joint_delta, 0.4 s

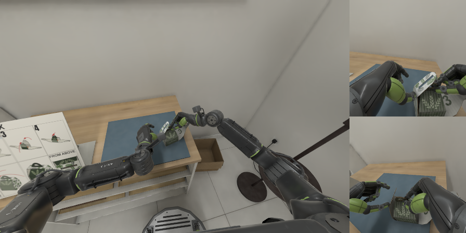R joints 35 35 -42 98 73 -48 37, 499 -35 97, -21 75 -62, 97 24 -3, 0, tips 15 39 124, 17 51 125, 6 45 62, -10 43 56, -22 42 51. L joints 43 32 -78 122 -19 -87 127, 482 46 98, 58 -43 -69, -77 -58 -28, 29, tips 15 -16 124, 15 -77 125, 6 -43 74, -10 -40 66, -22 -39 60. Torso joints 455. Base. Camera 103 -9 586, 69 -7 -72, -10 -99 0

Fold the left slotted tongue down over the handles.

R499499499498500500498500t503524489i505476488m500499501r500500500l500500500 L501491501494500499498501t500500500i501500500m500500500r500501499l500501499 B500500500
